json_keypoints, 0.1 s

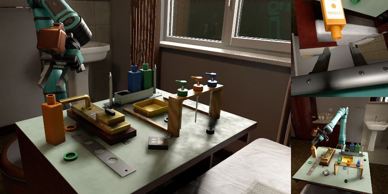R 575 -231 182, 47 -66 -59, 81 58 0, 47. Camera 1263 -513 386, -68 65 -33, 69 73 1
{"arm": {"points": [518.9, -152.5, 253.1, 548.2, -250.8, 182.5, 602.4, -212.1, 182.5]}}

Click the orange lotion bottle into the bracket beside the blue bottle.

{"arm": {"points": [520.9, -157.7, 253.0, 549.6, -256.1, 182.3, 603.9, -217.7, 182.3]}}
